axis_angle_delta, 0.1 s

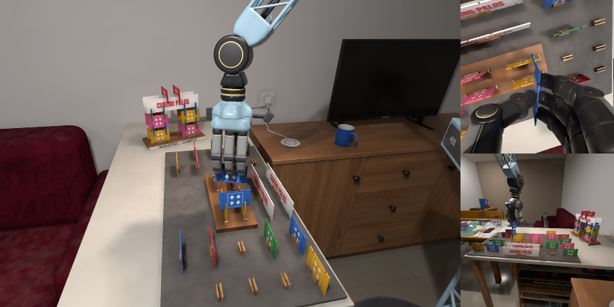R 686 117 191, -3 12 -99, -24 96 13, 0, tips 0 -12 175, 30 9 177, 0 8 178, -30 8 178. Base. Camera 471 686 552, 31 -82 -47, -93 -36 2

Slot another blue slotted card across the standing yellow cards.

position: 0.9 -3.2 -3.0; rotation: 0.02 0.03 1.00 14.0; thumb: 0.0 1.0 -0.4; index: 0.0 -0.4 -0.2; middle: 0.0 -0.7 -0.3; ring: 0.0 -0.4 -0.2
